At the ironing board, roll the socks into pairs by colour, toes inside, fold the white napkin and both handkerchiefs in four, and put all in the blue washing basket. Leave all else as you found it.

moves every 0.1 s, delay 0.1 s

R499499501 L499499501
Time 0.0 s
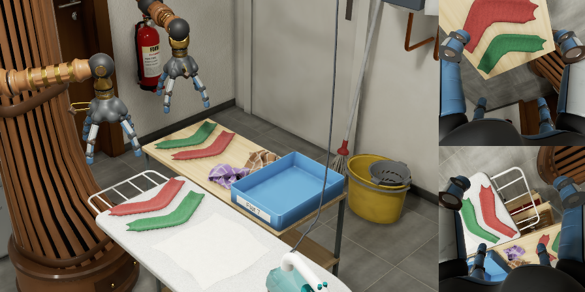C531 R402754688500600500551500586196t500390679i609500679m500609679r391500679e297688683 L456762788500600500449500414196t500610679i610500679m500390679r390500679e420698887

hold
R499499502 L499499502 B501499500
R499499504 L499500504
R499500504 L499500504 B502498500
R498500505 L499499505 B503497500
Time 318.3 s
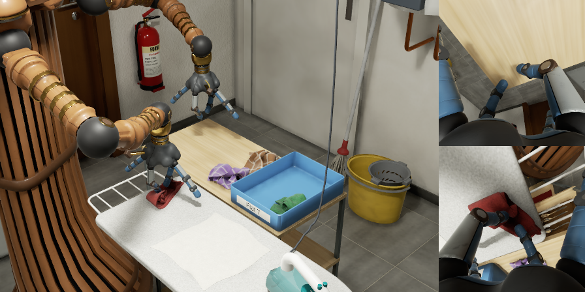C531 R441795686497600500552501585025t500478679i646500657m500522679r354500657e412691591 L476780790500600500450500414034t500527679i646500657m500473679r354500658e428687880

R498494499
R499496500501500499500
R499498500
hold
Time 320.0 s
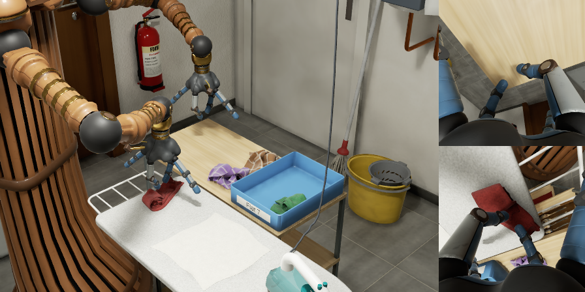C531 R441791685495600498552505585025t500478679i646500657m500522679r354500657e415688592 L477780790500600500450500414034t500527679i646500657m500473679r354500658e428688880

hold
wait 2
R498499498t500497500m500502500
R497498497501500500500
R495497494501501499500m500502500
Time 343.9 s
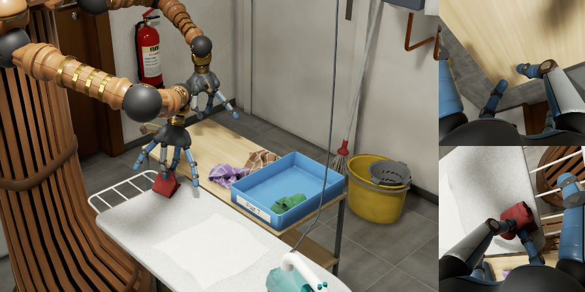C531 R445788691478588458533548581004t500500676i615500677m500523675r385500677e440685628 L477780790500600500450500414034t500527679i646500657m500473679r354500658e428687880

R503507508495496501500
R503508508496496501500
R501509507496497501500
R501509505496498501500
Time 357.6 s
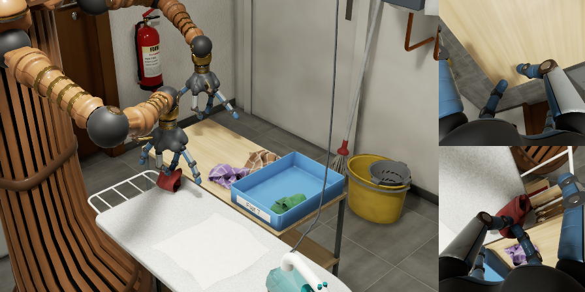C531 R447786692497600501550501587000t500491675i616500677m500511673r384500677e419687596 L477780790500600500450500414034t500527679i646500657m500473679r354500658e428687880

R494513499
R496513500501498499500
R498513501501498499500
R498513500500498500500e503504505
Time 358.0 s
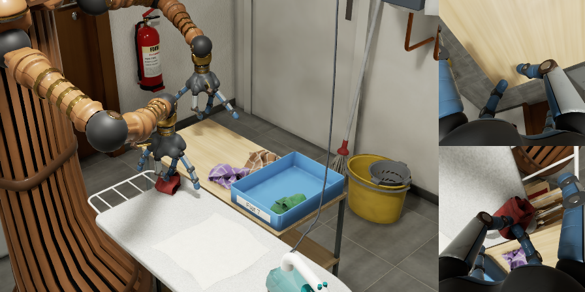C531 R446792692497600502547500588000t500491675i616500677m500511673r384500677e418690596 L477780790500600500450500414034t500527679i646500657m500473679r354500658e428687880

R498511501500498500500
R499510501
R499507500500499500500
R499504500
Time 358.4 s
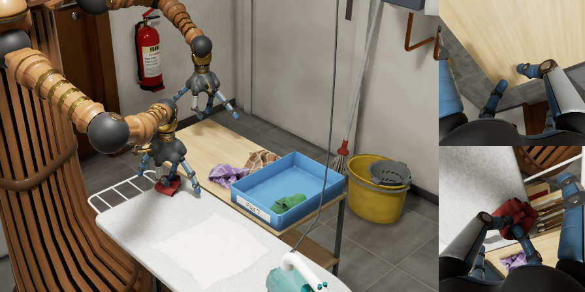C531 R446796693497600501545500589000t500491675i616500677m500511673r384500677e419692598 L477780790500600500450500414034t500527679i646500657m500473679r354500658e428688880

hold
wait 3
Rm500480486
Rt500509493i506500497m500486491r493500497
Rt500495500i517500491m500502500r481500489
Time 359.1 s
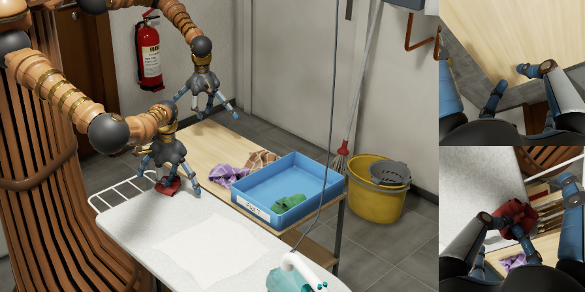C531 R446797693497600501545500589000t500491675i617500677m500511673r383500677e419692598 L477780790500600500450500414034t500527679i646500657m500473679r354500658e428688880

Rt500484504i522500487m500514506r477500486
Rt500483504i519500487m500518507r480500486
Rt500486504i514500489m500516507r486500490
Rt500495501i510500492m500511503r491500493
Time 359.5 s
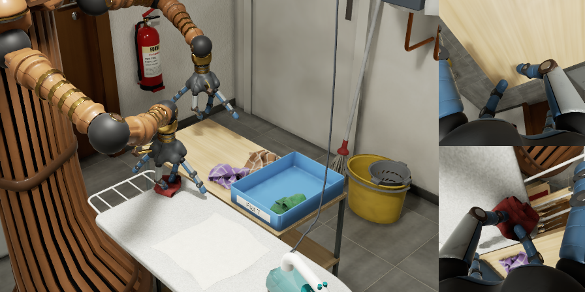C531 R446797693497600501545500589031t500474679i639500663m500524678r359500661e419692598 L477780790500600500450500414034t500527679i646500657m500473679r354500658e428688880

Rm500507502
Rm500506502
hold
Rm500503501
hold
Rm500502501r498500498
Rm500501501
hold
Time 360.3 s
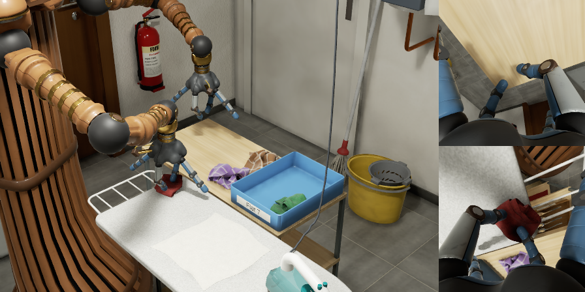C531 R446797693497600502545500589036t500473679i646500658m500528679r356500659e419692598 L477780790500600500450500414034t500527679i646500657m500473679r354500658e428688880

R499499499m500501500
Rm500501500
Rm499500500
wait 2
R499498500m500499500
R499495500
R498492499500501500500
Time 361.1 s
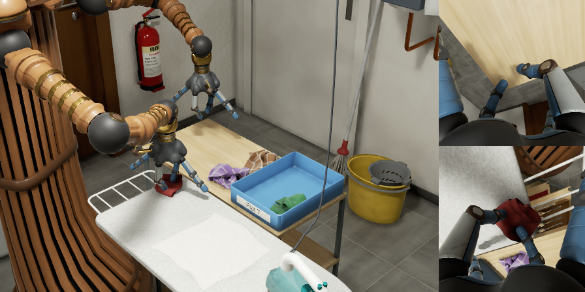C531 R446796693497600502545500589035t500473679i646500658m500527679r356500659e419691598 L477780790500600500450500414034t500527679i646500657m500473679r354500658e428688880

R498490499500502500500
R498488498500502500500
R498488498500502500500
R498490497500503499500
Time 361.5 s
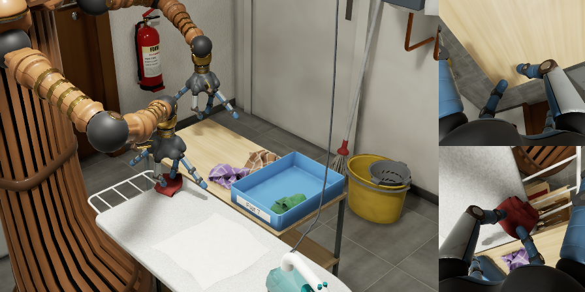C531 R446791692497600502547500588035t500473679i646500658m500527679r356500659e418689596 L477780790500600500450500414034t500527679i646500657m500473679r354500658e428688880

R498492496501503499500
R496494493503504498500
R495495491505505497500
R494497490505505497500
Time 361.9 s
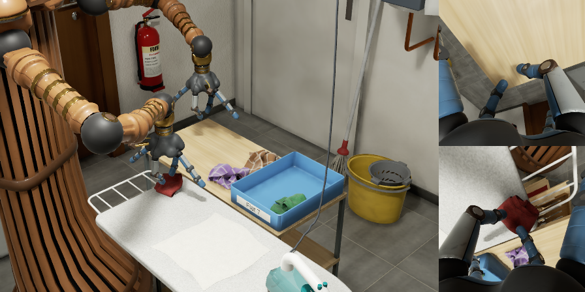C531 R445788690500600506553495585035t500473679i646500658m500527679r356500659e413689591 L477780790500600500450500414034t500527679i646500657m500473679r354500658e428688880

R494498489504504498500
R495498492503503499500e488498489
R496499496
R498500498501500499500
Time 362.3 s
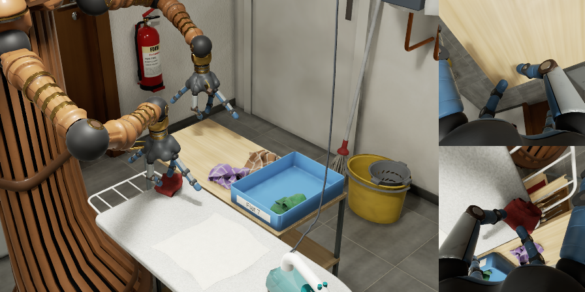C531 R443788687503599510557490582035t500473679i646500658m500527679r356500659e407689586 L476780790500600500450500414034t500527679i646500657m500473679r354500658e428687880

hold
R498499499500500500500
R498499499
hold
R499501500
R499503500501501499500
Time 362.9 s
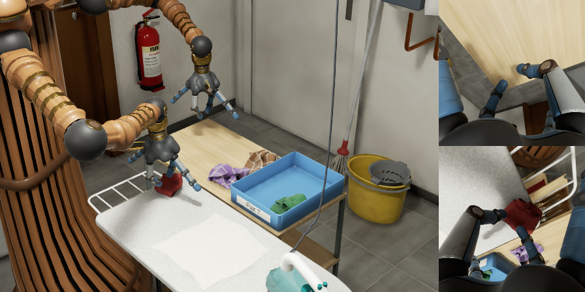C531 R443788687503599510556490582035t500473679i646500658m500527679r356500659e406690585 L477780790500600500450500414034t500527679i646500657m500473679r354500658e428687880

R498507500
R496510499502501499500
R497511499502502498500
R498512499502502498500
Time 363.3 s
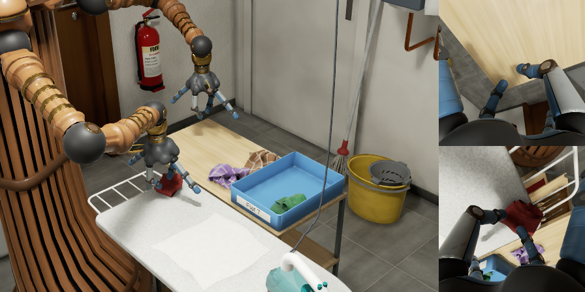C531 R443791687505599513558487581035t500473679i646500658m500527679r356500659e403693584 L477780790500600500450500414034t500527679i646500657m500473679r354500658e428687880

R498513500502502498500
R498513499502501499500
R499512499501500499500
R499510499501500499500
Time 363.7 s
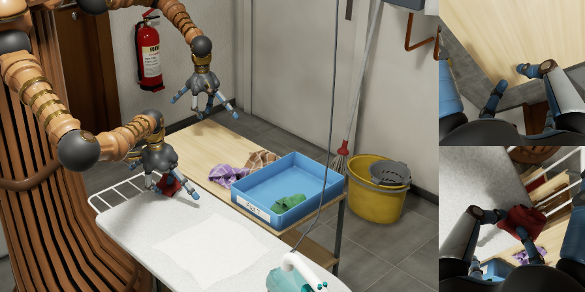C531 R443797687507599515559484579035t500473679i646500658m500527679r356500659e400698584 L477780790500600500450500414034t500527679i646500657m500473679r354500658e428687880

R498507499
R498504499
hold
R499503500t500499501
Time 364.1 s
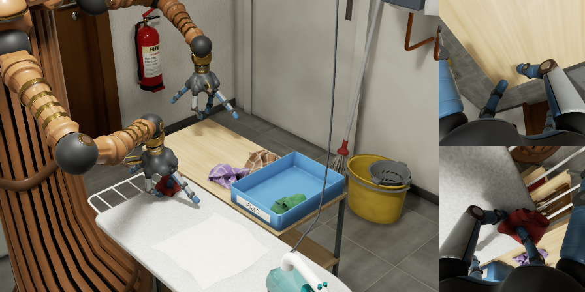C531 R443799687508598515559483579034t500474678i646500658m500527679r356500659e399699584 L476780790500600500450500414034t500527679i646500657m500473679r354500658e428687880

hold
Rm500499499
hold
Rt500498502
Rm500499500
Rt500497502
hold
Rt500496502
Rt500499501r498500498
Rt500504501m500496501
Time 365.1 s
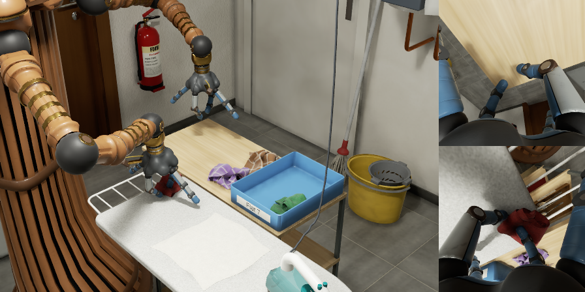C531 R443799687507599515559484579033t500475679i646500658m500527678r356500659e400699584 L476780790500600500450500414034t500527679i646500657m500473679r354500658e428687880

R498504498500500500500m500496500
Rt500504500m500495500
R497503497499500501500t500504500m500499499
R497503497t500504500
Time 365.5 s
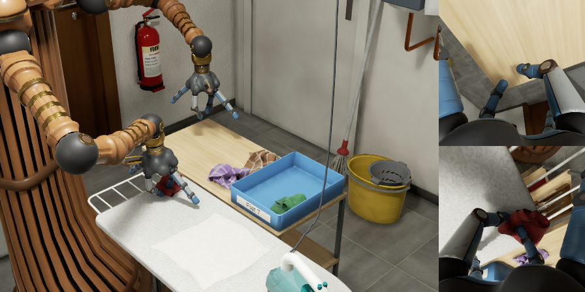C531 R442800686507599515559484579026t500481678i646500658m500526680r357500660e400698584 L477780790500600500450500414034t500527679i646500657m500473679r354500658e428687880

R496503496498500501500t500504500
R496503496t500504500
R496502496498500502500t500504500m500498499
R496502496t500504500m500498499
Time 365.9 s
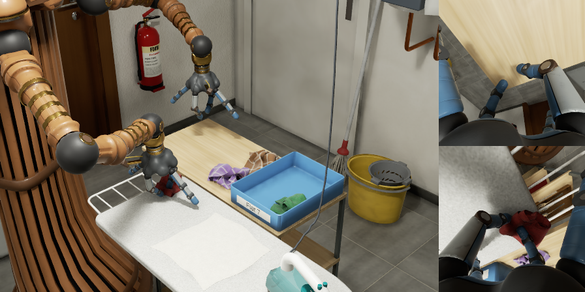C531 R442800685506599513559486579024t500486679i646500658m500529680r357500660e400698584 L477780790500600500450500414034t500527679i646500657m500473679r354500658e428687880

R496503496498500502500t500504500
Rt500504500m500498499
R496502497497500501500t500505500m500498499
Rt500505500
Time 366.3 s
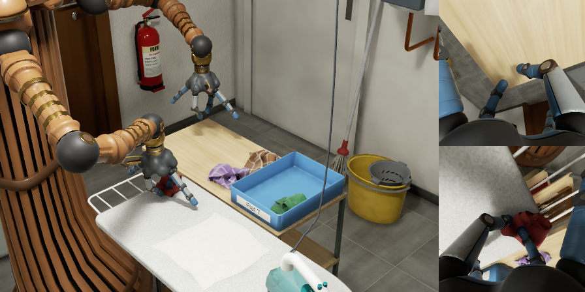C531 R441800684505599512560488579021t500491679i646500658m499531679r357500660e401698584 L477780790500600500450500414034t500527679i646500657m500473679r354500658e428687880

R497503497t500505500m501499500
Rt500506501m501499500
Rt500505500m501496498
Rt500511492i497500502m500481492r500500499
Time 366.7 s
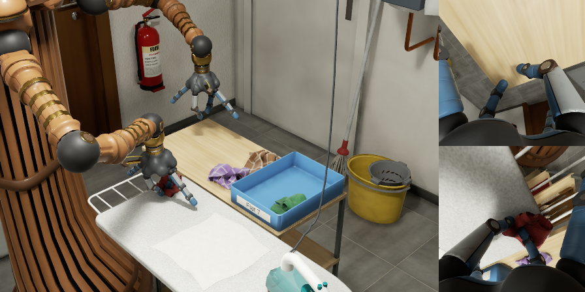C531 R441800684505599511560488579015t500497680i646500658m500532679r357500660e401697584 L477780790500600500450500414034t500527679i646500657m500473679r354500658e428687880

R498502499t500518485i494500505m500469484r504500503
Rt500519484i492500506m500466481r507500506e506497503
Ri492500506r507500505
Ri492500506r505500504
